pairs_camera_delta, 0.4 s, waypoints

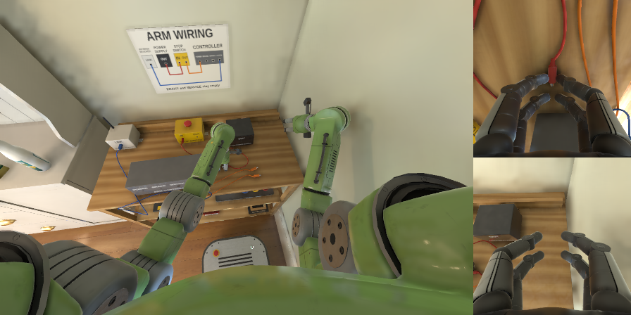R 251 -146 705, -9 -16 98, 99 -12 7, 28, tips 18 -22 147, 18 22 147, -18 22 147, -18 -22 147. L -79 44 820, -10 54 84, 10 84 -53, 10, tips 18 13 147, 18 -13 147, -18 -11 147, -18 12 147. Base. Camera 734, 0 -53 -85

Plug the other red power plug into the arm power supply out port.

R: position x=+0 y=+0 z=+0 grip=-1 thumb thumb_x=+0 thumb_y=+0 thumb_z=+0 index index_x=+0 index_y=+0 index_z=+0 middle middle_x=+0 middle_y=+0 middle_z=+0 ring ring_x=+0 ring_y=-1 ring_z=+0 | L: position x=+0 y=+0 z=+1 rotation rx=+0.0 ry=-0.1 rz=+0.0 grip=-3 thumb thumb_x=+0 thumb_y=-3 thumb_z=-2 index index_x=+0 index_y=+6 index_z=-2 middle middle_x=+0 middle_y=+10 middle_z=-2 ring ring_x=+0 ring_y=-10 ring_z=-2 | base forward=+0 left=+0 turn_left=+0.0
